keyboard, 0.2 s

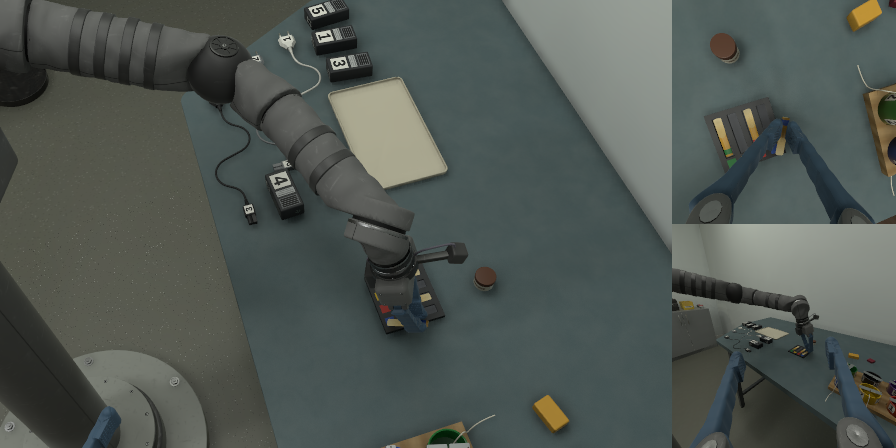R -207 846 253, 53 7 85, 84 -17 -51, 124. L 129 1071 525, 28 96 -10, -15 -6 -99, 6. Camera 1113, 0 83 55, 100 0 0

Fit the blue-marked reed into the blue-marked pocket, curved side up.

L> d5 f1 w9 i1 q8 j2 z2
